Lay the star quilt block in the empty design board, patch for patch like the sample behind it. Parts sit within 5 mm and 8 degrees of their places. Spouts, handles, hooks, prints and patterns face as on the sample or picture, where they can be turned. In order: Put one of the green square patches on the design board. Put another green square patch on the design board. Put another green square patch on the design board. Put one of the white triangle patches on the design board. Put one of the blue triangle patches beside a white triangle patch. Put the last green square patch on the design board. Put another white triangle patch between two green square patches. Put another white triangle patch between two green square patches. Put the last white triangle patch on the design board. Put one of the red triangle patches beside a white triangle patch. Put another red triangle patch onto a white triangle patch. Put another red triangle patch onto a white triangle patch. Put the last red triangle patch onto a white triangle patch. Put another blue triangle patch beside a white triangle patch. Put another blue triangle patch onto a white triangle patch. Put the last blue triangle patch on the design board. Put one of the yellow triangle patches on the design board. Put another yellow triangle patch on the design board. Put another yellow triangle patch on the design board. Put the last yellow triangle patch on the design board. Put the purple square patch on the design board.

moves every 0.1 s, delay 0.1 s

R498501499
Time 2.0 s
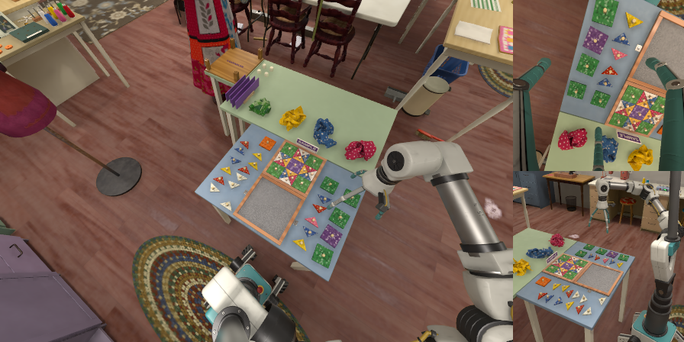C564 R592667300500600500426500567175t500404700i583548700m417548700e610608212

R501503498500497500500t500506500i495497500m505497500
R507507496500492500500t500512500i490494500m510494500
R520515490500481500500t500512500i490494500m510494500
R533524484500468500500t500511500i491495500m509495500
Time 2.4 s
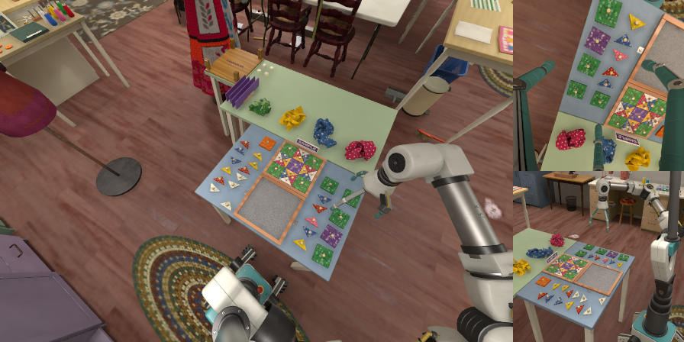C564 R594668299500600500422500563160t500414700i575543700m425543700e610609211

R546534478500457500500t500511500i490495500m510495500
R553540474500450500500t500511500i491495500m509495500
R551542475500453500500t500511500i491495500m509494500
R542540479500460499500t500511500i491494500m509494500
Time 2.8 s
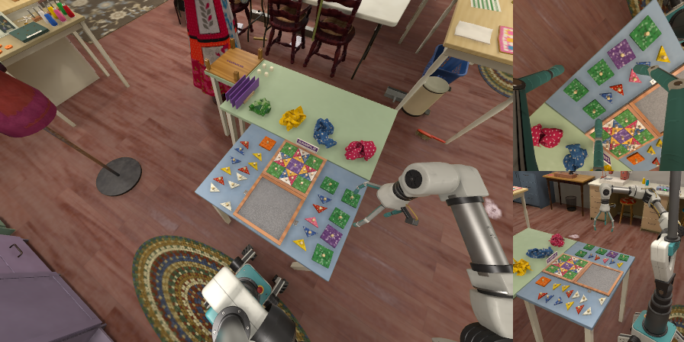C564 R610679292499600500402499517132t500429700i563537700m437536700e617618203

R527532487500473499500t500511500i491494500m510494500
R513522493500484499500t500511500i490494500m510495500
R504512498t500511500i490495500m510495500
Rt500511500i490495500m510494500
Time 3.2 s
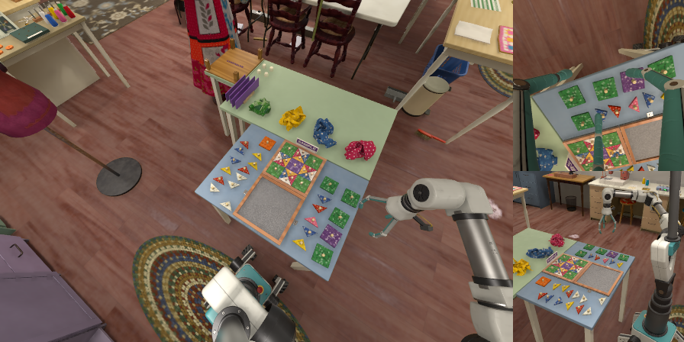C564 R620690288500600500401500486102t500444700i551529700m450529700e621626197

R498502500t500512500i490494500m510494500
Rt500512500i490494500m510494500
Rt500512500i490494500m510494500
Rt500512500i489494500m511494500
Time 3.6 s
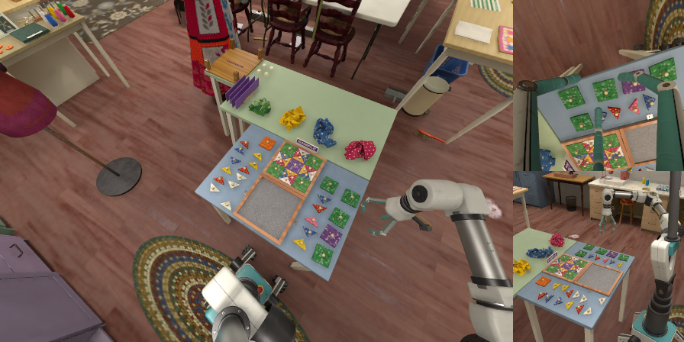C564 R620691288500600500401500485072t500460700i538522700m463521700e621626197

Rt500513500i489494500m511494500
Rt500506500i489494500m510494500
R497500499t500504500i495497500m505497500
R496500499t500503499i498499499m502499499
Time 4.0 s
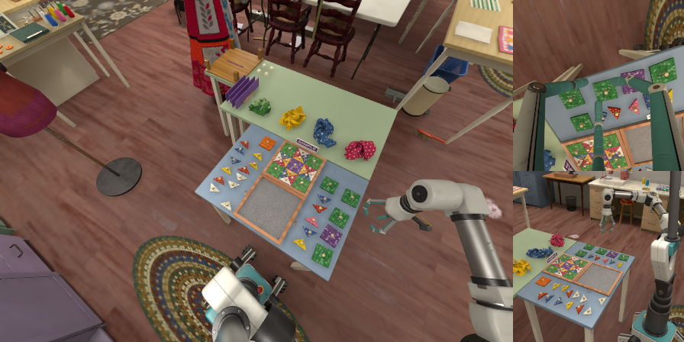C564 R620691288500600500401500485044t500473700i525515700m475515700e621626197

Rt500510498i491495497m509495497
Rt500501500i499499500m501499500
Rt500497501
hold
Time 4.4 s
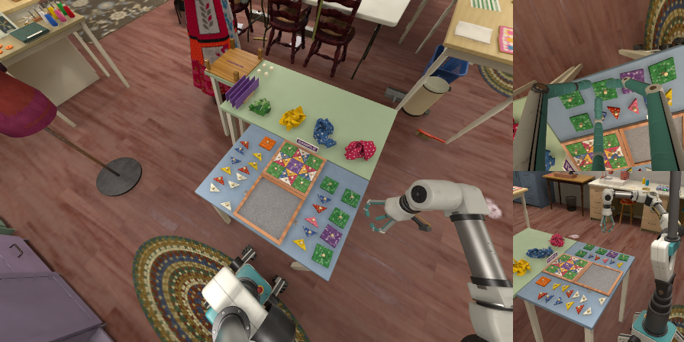C564 R619691287500600500401500485033t500478699i520511699m480511699e621626196

hold
R499501500e499500509
Re498498508
R498501500
Re497496508
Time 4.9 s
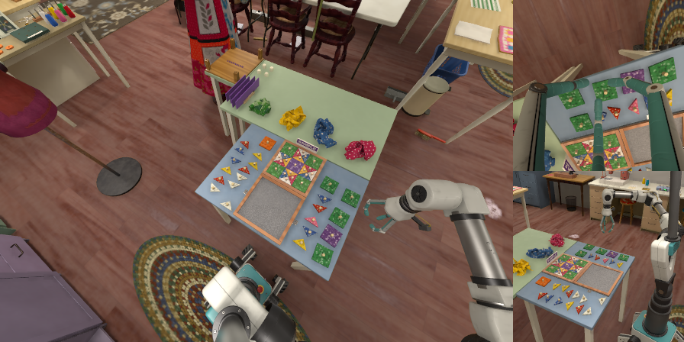C564 R620691288500600500401500485038t500475700i522513700m478512700e621626197

R498503500e497494509
Re495489508
Re496490509
Re496490509
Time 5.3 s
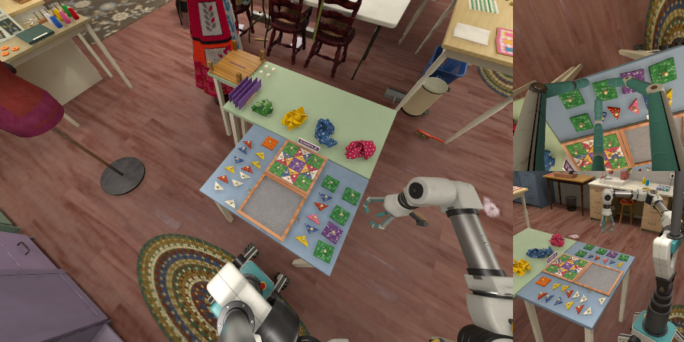C564 R624698293500600500401500485038t500475700i522513700m478512700e625628201

Re496490509
Re496490509
R498500499e496489508
R498500499e496490509
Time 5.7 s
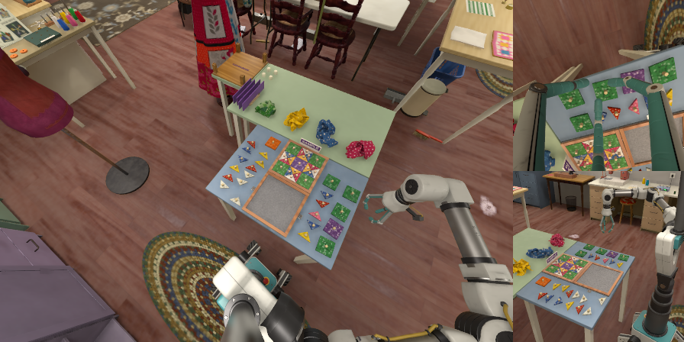C564 R630707299500600500401500485038t500475700i522513700m478512700e629632208

Re497492509
Re497493509
Re498496509
R498499500
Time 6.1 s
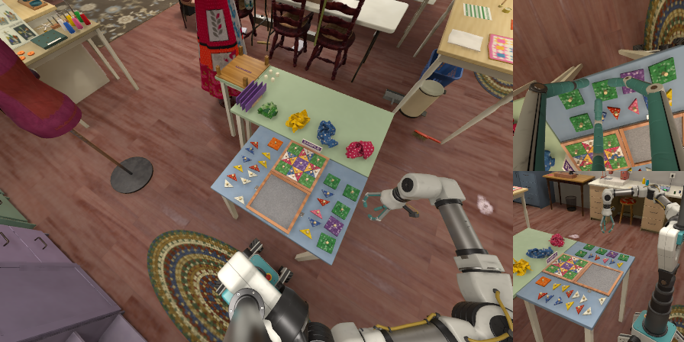C564 R634715304500600500401500485038t500475700i522513700m478512700e632635212

hold
hold
hold
R498499499
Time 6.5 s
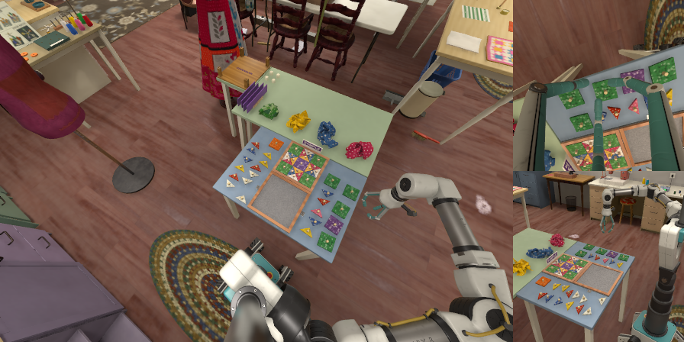C564 R636718305500600500401500485038t500475700i522513700m478512700e633637214

hold
hold
hold
B499503500
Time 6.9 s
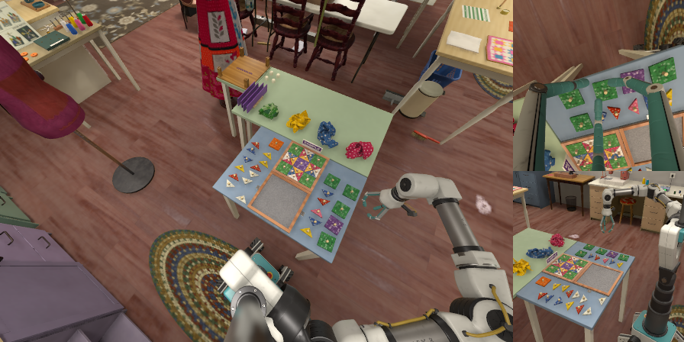C564 R636717305500600500401500485038t500475700i522513700m478512700e633636214

B496514500
B491530500
B488543499
B487548499
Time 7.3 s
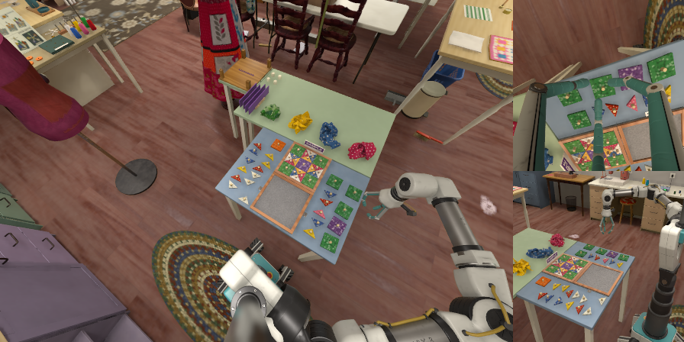C563 R633718307499600501401499485038t500475700i522513700m478512700e629636218

B487544500
B490533500
B495516500
hold
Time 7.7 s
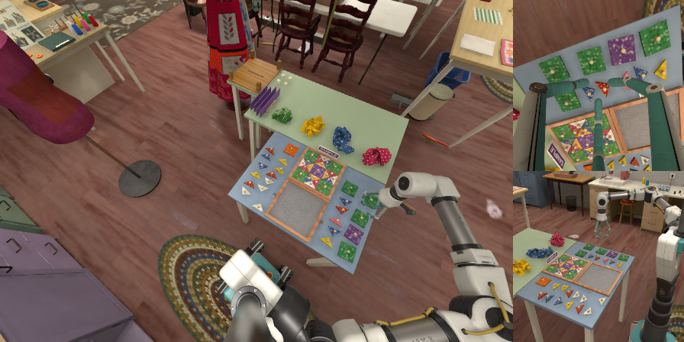C564 R637716304501600499401501485038t500475700i522513700m478512700e637636212

hold
hold
hold
hold
